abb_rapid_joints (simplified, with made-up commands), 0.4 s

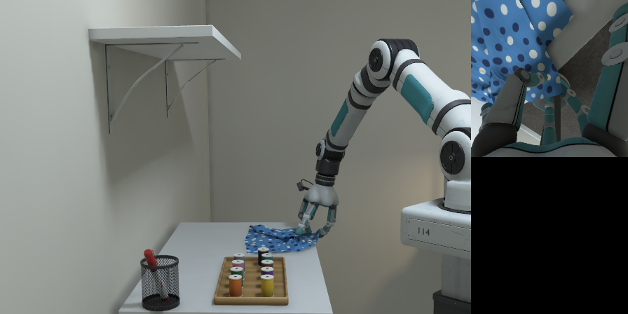R joints 112 48 86 14 42 116, -138 -597 971, 12 -13 -98, -52 83 -17, 22, tips 0 -19 146, 113 -36 129, 11 15 147, -11 15 147, -113 -37 129. Torso joints 801. Camera 1167 538 1410, -65 -75 -12, -75 66 -2
MoveAbsJ [111.9,48.3,85.9,13.5,41.9,116.0], v10, fine, tool0;
g_MoveTo 21.6;
Set_thumb [0.0,-19.0,146.2];
Set_index [112.7,-36.5,128.9];
Set_middle [11.2,15.2,146.6];
Set_ring [-10.7,14.9,146.8];
Set_little [-112.9,-36.5,129.1];
Set_torso [801.3];

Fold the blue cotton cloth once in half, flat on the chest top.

MoveAbsJ [111.9,48.7,84.8,11.7,43.2,115.2], v20, fine, tool0;
g_MoveTo 7.9;
Set_thumb [0.0,-12.7,146.8];
Set_index [112.8,-36.4,128.8];
Set_middle [6.7,9.1,146.7];
Set_ring [-6.2,7.8,146.9];
Set_little [-113.2,-36.4,128.6];
